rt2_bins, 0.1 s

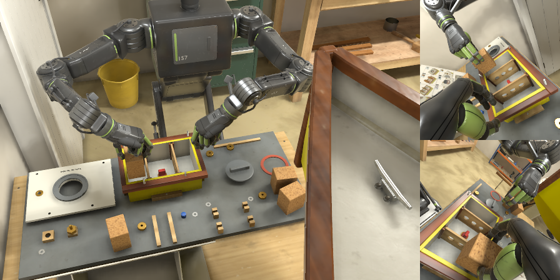R 484 -275 192, 0 0 -100, -1 100 0, 48, tips 15 15 124, 24 78 125, 6 78 126, -10 43 56, -22 42 50. L 487 -48 191, -2 -4 -100, -6 100 -4, 24, tips 15 -28 124, 24 -66 125, 6 -66 125, -10 -40 66, -21 -39 59. Base. Camera 1369 -256 1095, -69 17 -70, 23 97 1

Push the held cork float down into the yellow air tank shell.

0 128 128 126 128 128 128 167 128 128 128 128 128 128 128 128 128 128 128 128 128 128 128 128 128 128 128 128 128 192 128 128 128 128 128 128 128 128 128 128 128 128 128 128 128 128 128 128
